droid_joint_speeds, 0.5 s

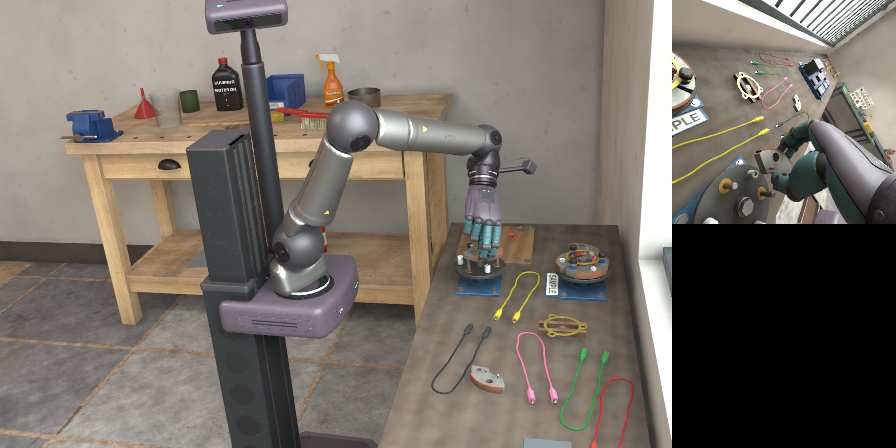R joints 25 33 66 97 -58 100 119, 462 53 110, -20 -7 -98, 30 -95 0, 28, tips 14 26 124, 23 69 125, 6 69 125, -10 43 56, -22 42 51. Torso joints 571. Base. Camera 662 -1427 829, -31 87 -39, 95 29 -10

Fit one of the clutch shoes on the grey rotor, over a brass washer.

[-0.10, -0.03, -0.11, -0.01, 0.07, -0.01, 0.06, 0.86, 0.000, 0.000, 0.000, 0.000, 0.000, 0.000, 0.000, 0.000, 0.000, 0.000, 0.000, 0.000, 0.000, 0.000, 0.000, 0.000, 0.000, 0.000, 0.000]
